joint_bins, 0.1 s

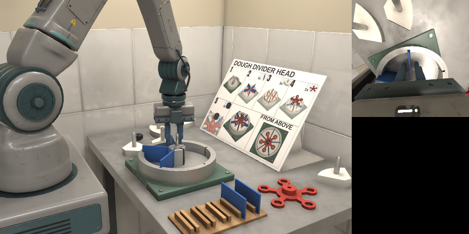R joints -18 33 6 121 -7 26 -44, 454 162 887, 0 0 -100, 95 -31 0, 22. Torso joints 561. Base. Camera 23 -659 1257, 45 84 -30, 88 -47 0

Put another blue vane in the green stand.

129 125 129 128 128 131 128 50 128 128 128 128
